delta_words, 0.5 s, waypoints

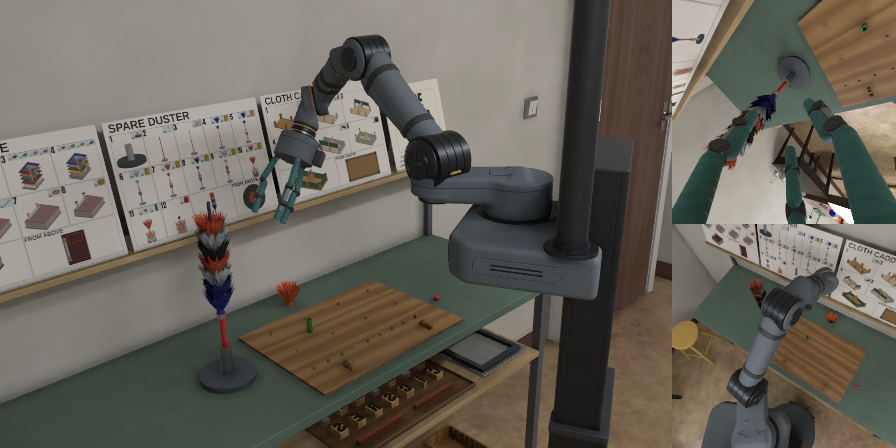R -175 516 1494, -38 83 -41, 53 56 64, 73. Base. Camera 888, -1 35 94, 100 4 0

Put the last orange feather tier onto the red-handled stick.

R right 41 down 168 away 82 tipaway 33 ccw 5 tipright 7 open 27 B500500500
